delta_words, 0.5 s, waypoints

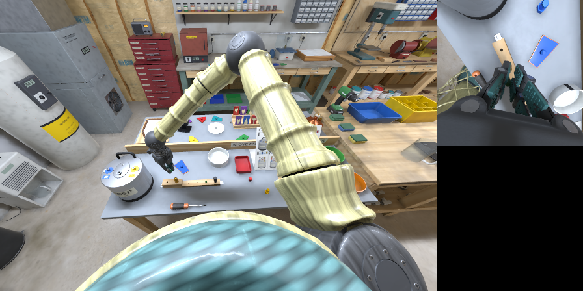R -280 692 450, -1 100 1, 58 0 81, 11. Base. Head -20 48. Camera 871, 0 74 67, 100 0 0

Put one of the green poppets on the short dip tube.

R left 173 up 78 near 7 ccw 3 close 2 B500500500 E501500
